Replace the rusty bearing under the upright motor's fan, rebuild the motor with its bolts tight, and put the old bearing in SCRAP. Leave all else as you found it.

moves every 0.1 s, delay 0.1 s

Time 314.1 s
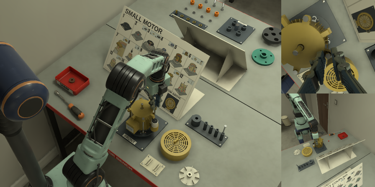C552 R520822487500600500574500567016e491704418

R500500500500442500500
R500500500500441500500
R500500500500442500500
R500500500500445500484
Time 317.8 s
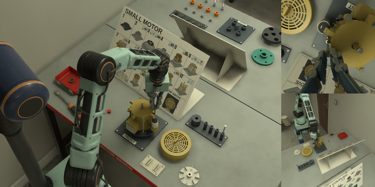C552 R520822487501600500400501503012e469705432

hold
R500501499500500500500
hold
hold
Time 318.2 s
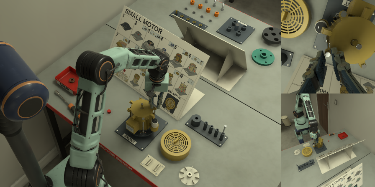C552 R520822487501600500400501508016e468705433

hold
R500500500500475500500
R500500500500451500500
R501500499500442500500
R500500500500442500500
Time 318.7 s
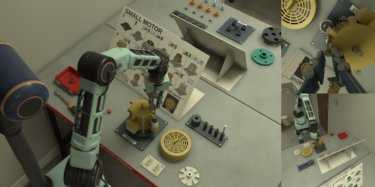C552 R520822487501600500407501463016e472704430

R500499500500441500500
R500499500500441500500
R500500500500442500500
R500501500499441500500
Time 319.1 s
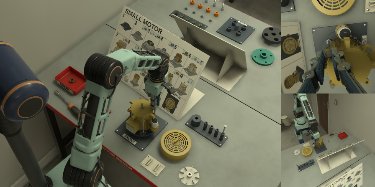C552 R520822487501600500458501409016e476703427

R500500500499443500500
R500500500500443501500
R500500500500442501500
R501500500500441500500
